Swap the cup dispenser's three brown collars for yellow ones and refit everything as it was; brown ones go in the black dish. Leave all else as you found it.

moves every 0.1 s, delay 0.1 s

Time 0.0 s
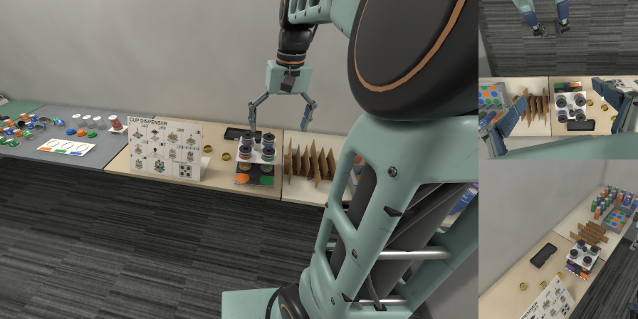C544 R529579365500600499400500494138e529502277

hold
B503501499
B509503496
B519506493
B528510490
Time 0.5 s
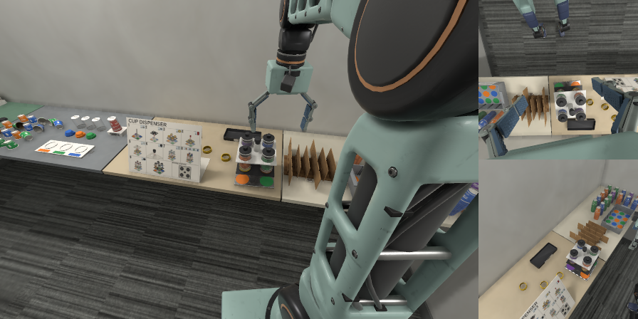C544 R529579365500600499400500494138e530502277

B538513486
B545515483
B551517481
B557519479
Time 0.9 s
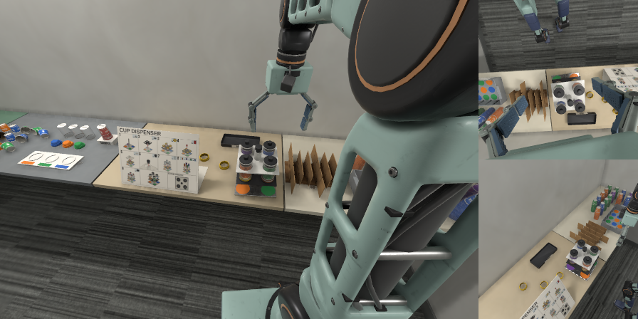C544 R529579365500600499400500494138e530502275

B562521477
B564521476
B564521476
B564521476
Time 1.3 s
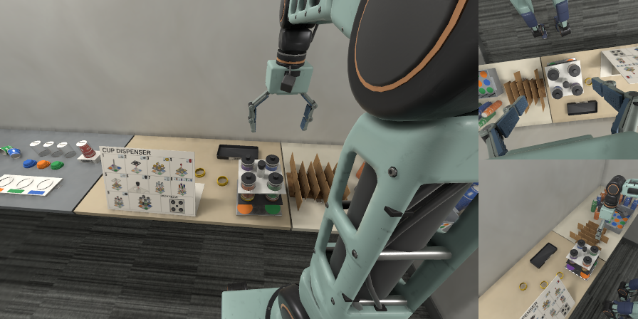C544 R529579365500600499400500494138e530502277

B564521476
B559519477
B554518479
B549516482
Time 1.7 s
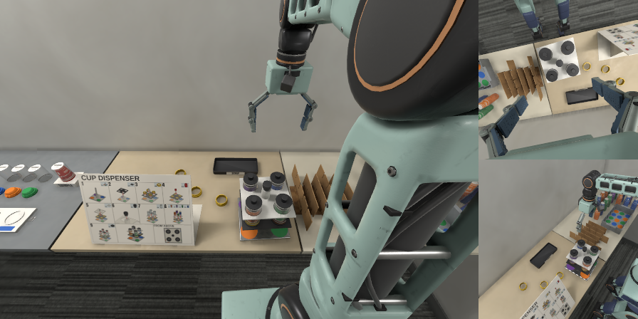C544 R529579365500600499400500494138e530502274

B543514484
B534512487
B525509490
B516505494
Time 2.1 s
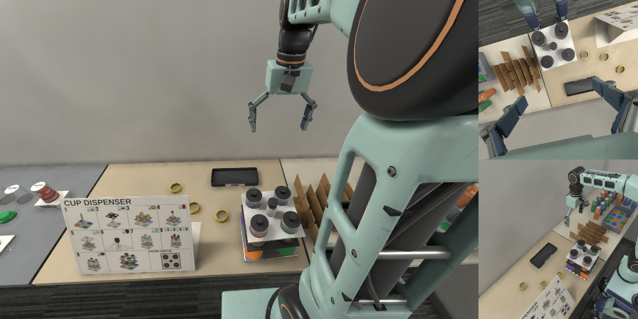C544 R529579365500600499400500494138e530502276

hold
hold
hold
hold
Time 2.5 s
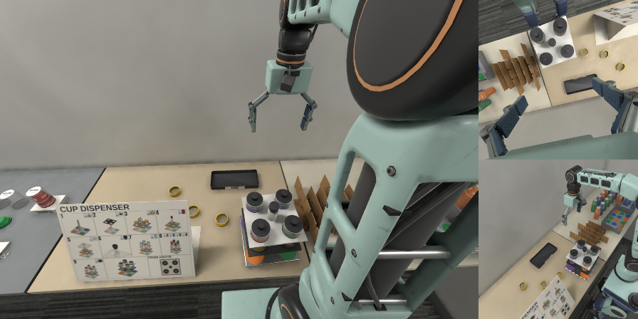C544 R529579365500600499400500494138e529502278

hold
hold
hold
hold
R503503499499502500500
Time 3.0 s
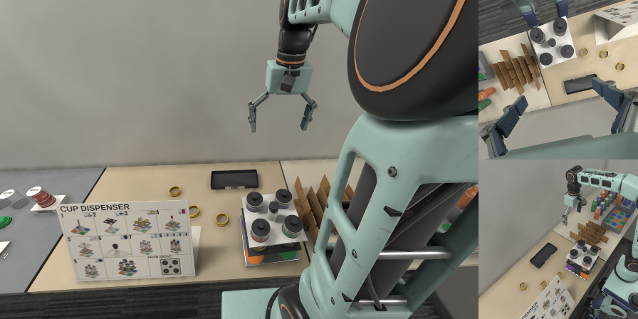C544 R529579365500600499400500494138e529502277

R508509497496504501500
R513516494493507502500
R519521491491511503500
R523525487489514504500
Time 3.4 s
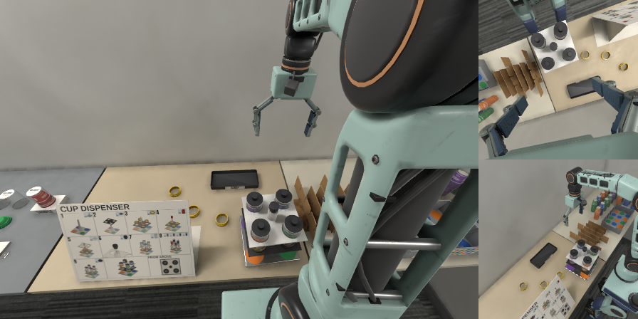C544 R533584363498600492400498503138e529503280

R526529484487516505500e508506522
R529533481485519507500e513508526
R530534477484521508500e516510528
R529534473483523509500e520512528
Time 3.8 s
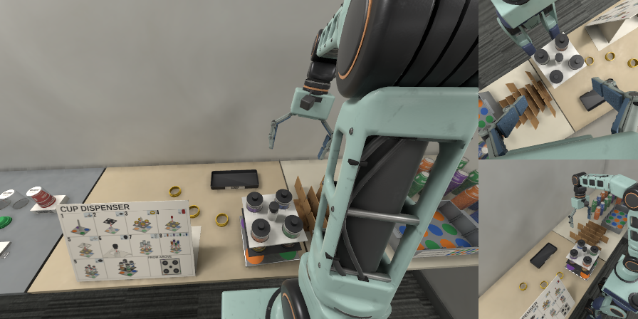C544 R545597355484595474405492530138e532506290

R527533470483525511500e525514528
R526531470483526512500e529516526
R524529469483527513500e534518524
R520525471485526514500e537518519
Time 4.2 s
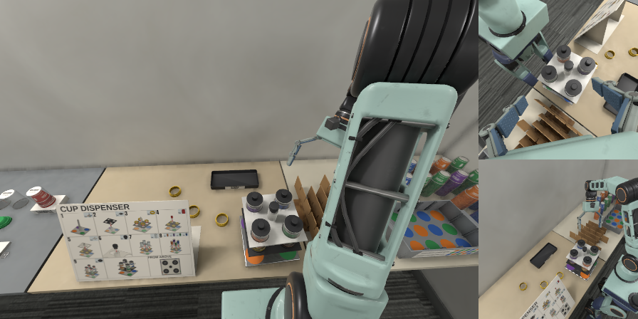C544 R556610342456582462425490565138e543511302

R517521473486525514500e539518515
R515518476487523514500e538519510
R513516478489522513500e537519506
R511512481491520512500e534517502
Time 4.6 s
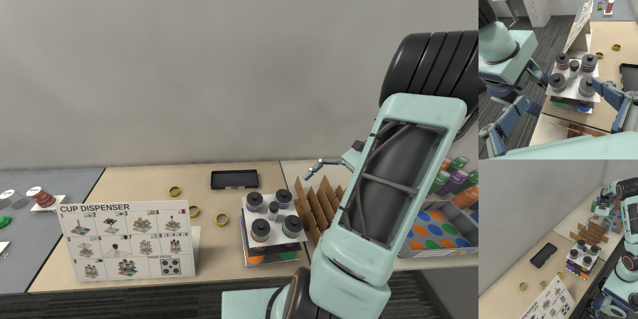C544 R563619331427561469457493590138e560520309

R509509484492518511500e530514499
R507508487494515510500e526513498
R505505491496511507500e520510497
R503503495497507505500
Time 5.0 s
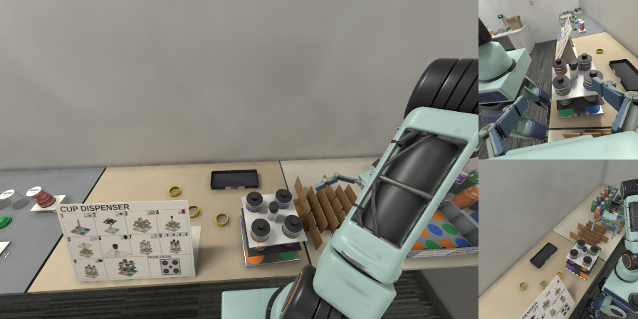C544 R567623325412546484482498598138e573527309

R502502497498504503500
hold
hold
R499501500500500499460
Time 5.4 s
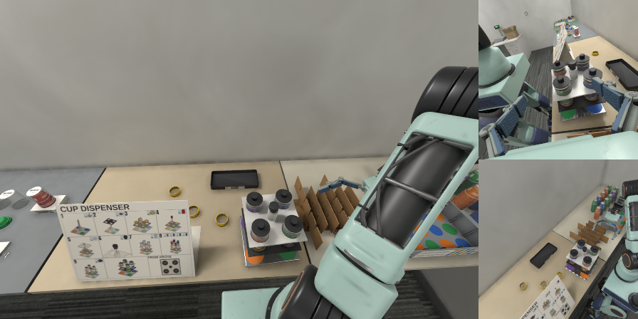C544 R568624324410542488487500599138e577529308

R495507500500500499460
R491515501500500500460
R489524502500499500460
R488530503500499500464
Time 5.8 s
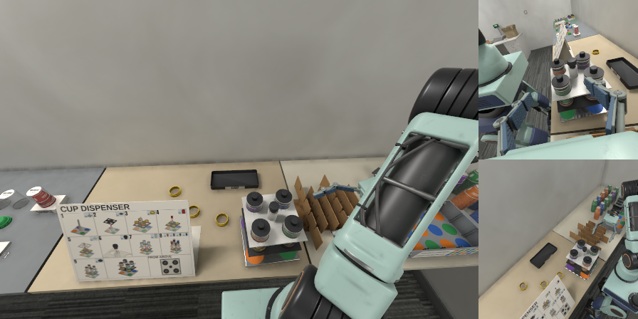C544 R565628324410542488487500599111e577530309

R485526502
R482518499
R479512497
R477509497
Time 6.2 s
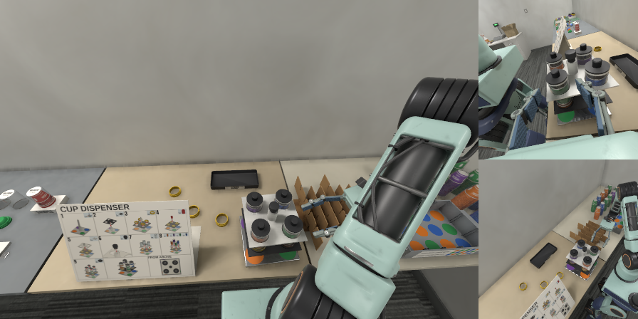C544 R558638324410542488486500599082e578534314

R477507497
R478507497
R481506498
R486504499
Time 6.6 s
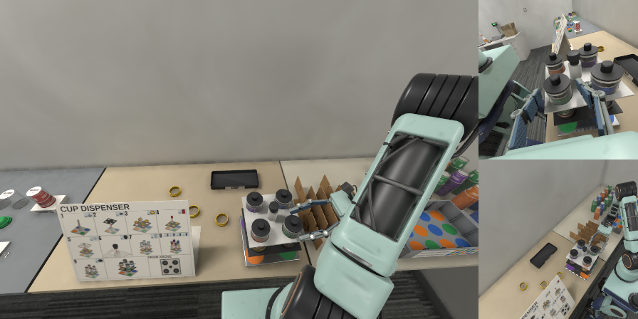C544 R548641323410542488486500599082e576533315

R492502499
hold
hold
hold
R501502500
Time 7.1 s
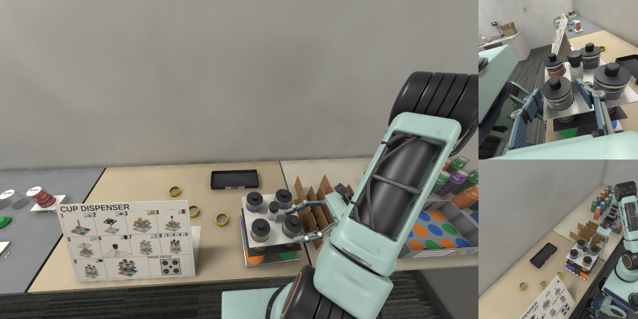C544 R545642322410542488486500599082e574533315

R501503500500500500471
R501503500
hold
hold
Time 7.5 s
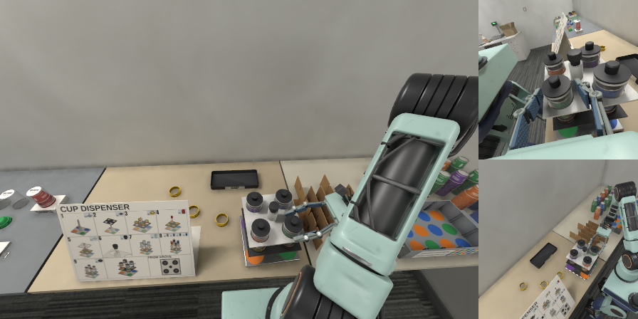C544 R546643322410542488486500599070e575534316

hold
hold
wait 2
R499490499
R499479499
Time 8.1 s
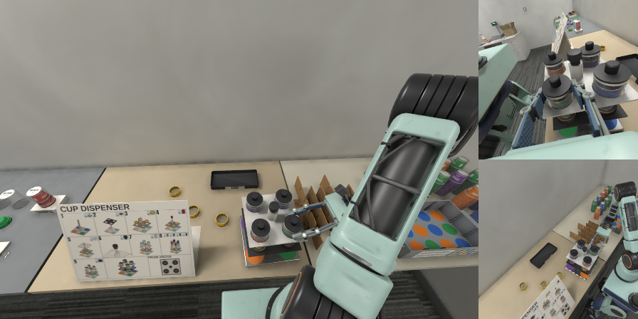C544 R546643322410542488486500599058e575534316

R500470499
R500466500500500500500
R500464500
R499463500
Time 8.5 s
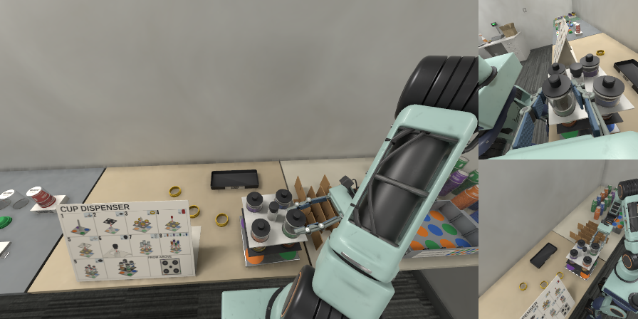C544 R546632322411543488487500599058e570525309

R499463500500500500500
R499462501501499499500
R497457507501498497500
R494454515500497496500
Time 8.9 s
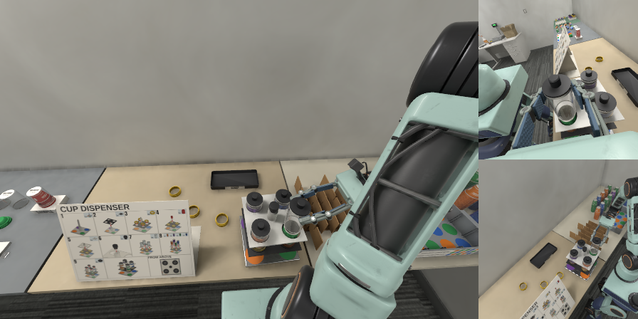C544 R545615322411545488486500599058e562515300

R489459527500497497500
R485468537501498499500
R481482545500498501500
R478495548
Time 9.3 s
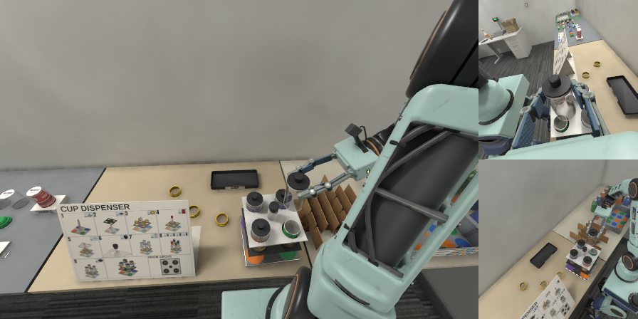C544 R541598333415550484482500598058e553510294

R476509549500499502500
R476519547501500502500
R477527543500500503500
R479533539500500502500
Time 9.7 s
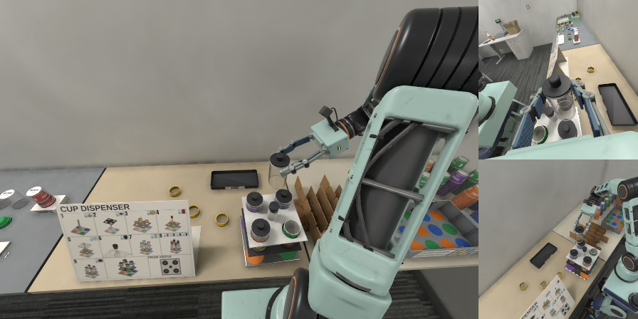C544 R532600353414548481479500598058e553516306

R480539536500499502500
R482543532500499502500
R484546528
R486549524501499501500
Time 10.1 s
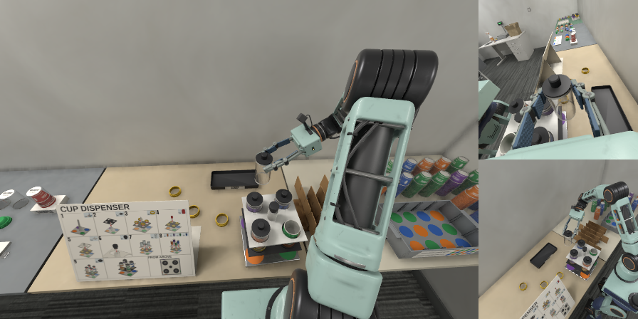C544 R523615368413545478476501597058e554529322

R487552520501498501500
R489554518
R492553514500499500500
R494554510500498500500
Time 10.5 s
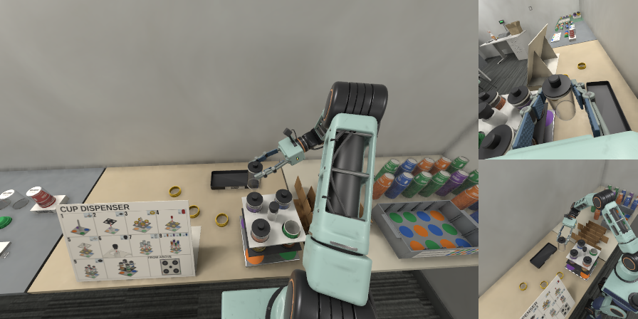C544 R517636377413543476474500596058e556545334

R496552507500498500500
R498547504501498500500
R499537501
R500528500
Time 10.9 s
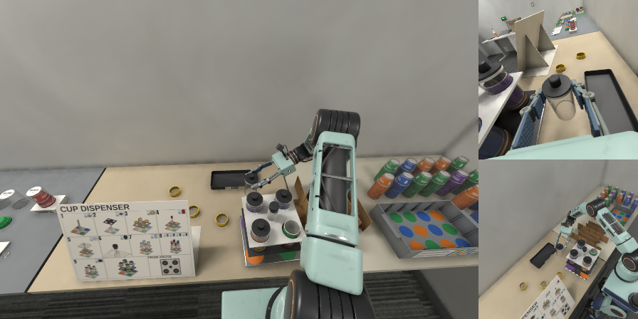C544 R515658381414542473470500595058e557564343

R500521500
R500516500
R500509500
R501503500
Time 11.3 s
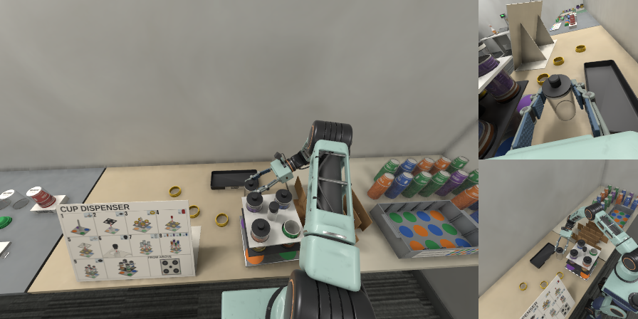C544 R515668381414543473470500595058e557572345

hold
hold
R500501500500500500518
hold
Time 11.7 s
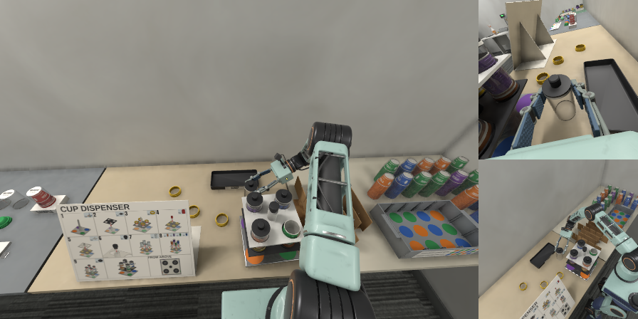C544 R515669381414543473470500595058e558573345

hold
hold
hold
hold
R508495503
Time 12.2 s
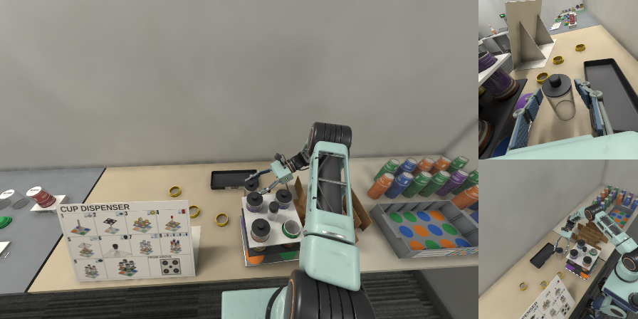C544 R515669381414543473470500595076e558573345

R518490506
R530485509
R537482510e510503496
R543478509500502499500e513499495
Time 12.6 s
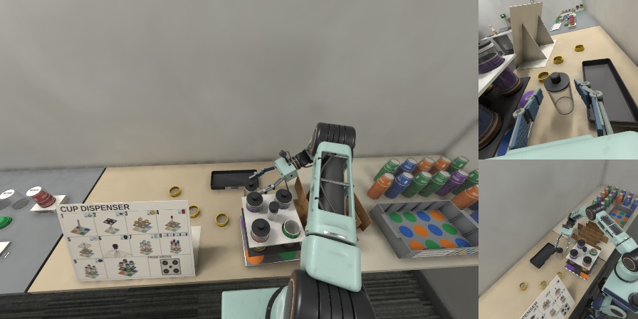C544 R522665383414543473470500595076e561573344

R544475506500503498500e519494492
R546473500500503499500e521491489
R545473493500503499500
R542473485500504499500
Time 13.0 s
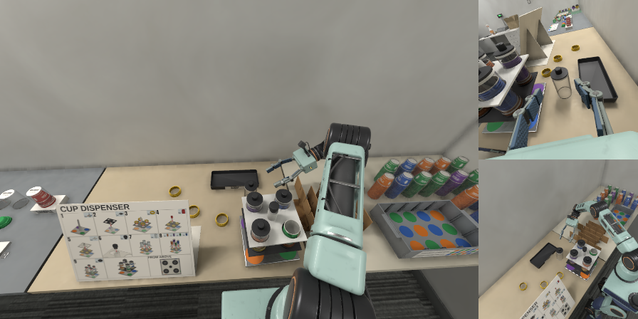C544 R542655386414544476473500596076e568571341

R538473476500504499500
R532475467500503500500
R527478460500502500500
R520481454500502501500
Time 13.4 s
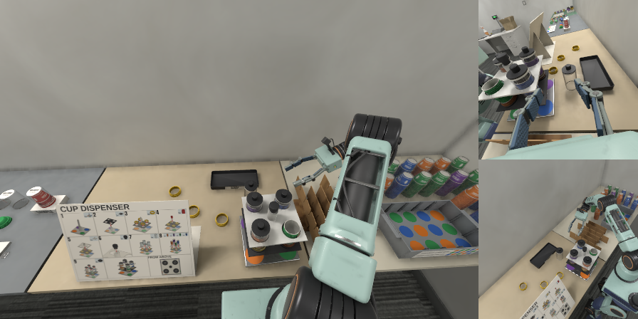C544 R558644376413546482479500598076e575560333

R515483451499502501500
R508486449499501501500
R503490448499501501500
R498494447499501501500
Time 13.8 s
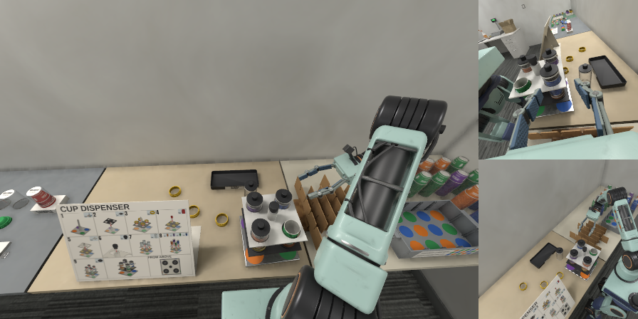C544 R565636355412545485483500599076e577545323

R493496447499501501500
R487501451
R481506456500500501500
R478510469
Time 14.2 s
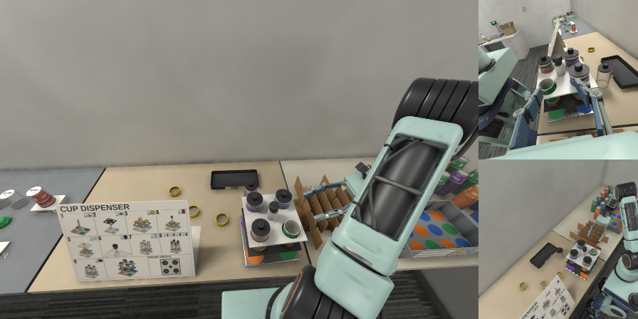C544 R562634333411544488486500599076e577534315

R477513481499500500500
R476516491
R478516495
R482513498
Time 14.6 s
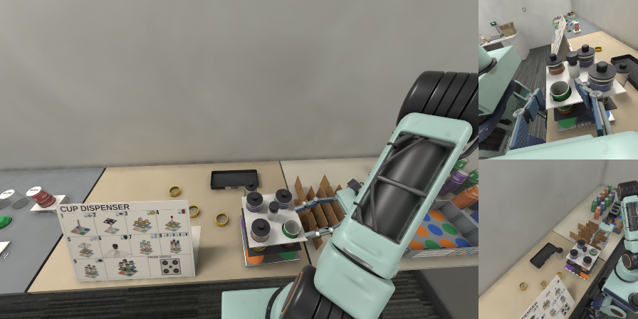C544 R552639323410543488487500599076e576532313

R486509499
R492505499
hold
R500500500
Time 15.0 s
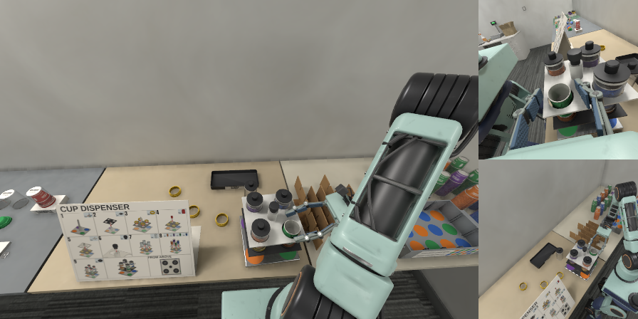C544 R546643322411543488487500599076e575533315

hold
hold
R500501500
R500502500500500501471
hold
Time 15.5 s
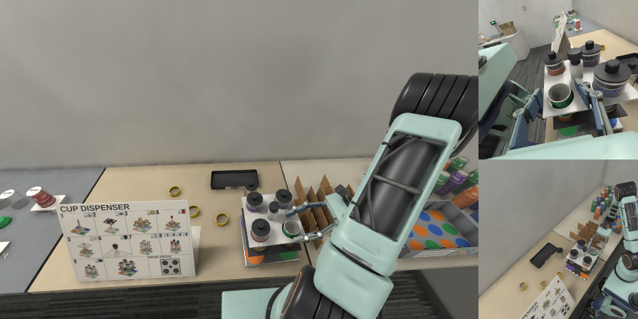C544 R546644322411543488487500599076e575533315

hold
hold
hold
hold
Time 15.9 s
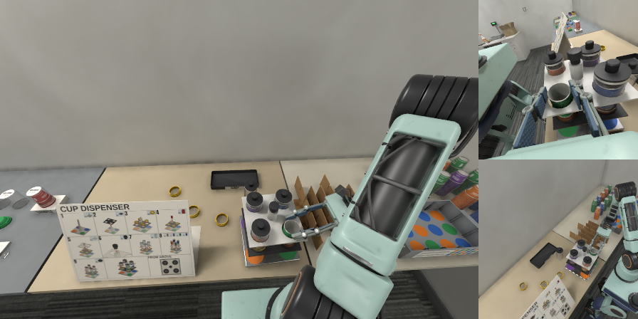C544 R546644322410542488487500599051e575534316

hold
hold
R500491500
R500480500
R500472500
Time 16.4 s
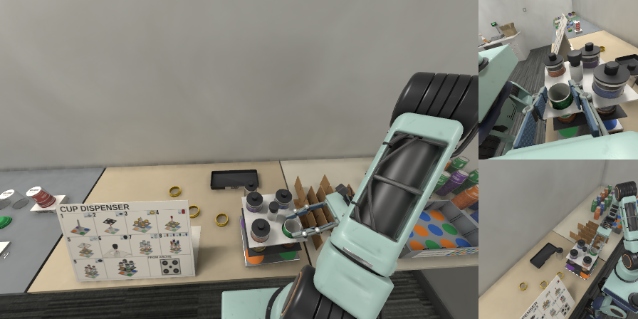C544 R546641322410542488487500599051e575533315

R500468500
R500465500
R499465499
R499466500
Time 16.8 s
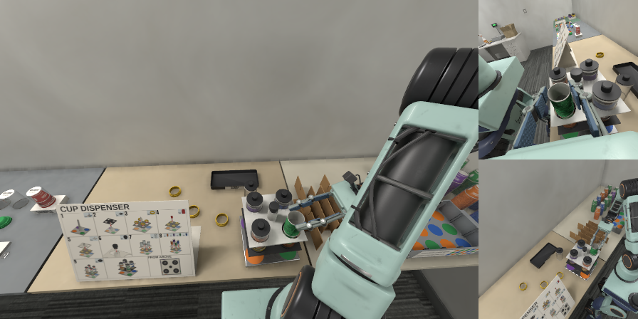C544 R546627322411543488487500599051e569524308

R500468501500500500500
R504475504500500497500
R509482509501500494500
R517489521501499492500
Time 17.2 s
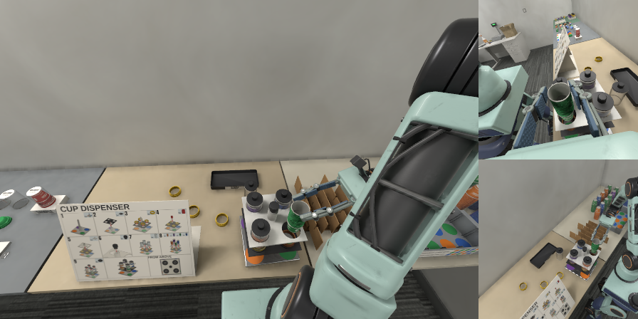C544 R547615323412546488487500599051e563516300

R524495533501499491500
R526501542502500491500
R523506545502500492500
R517510547501500494500
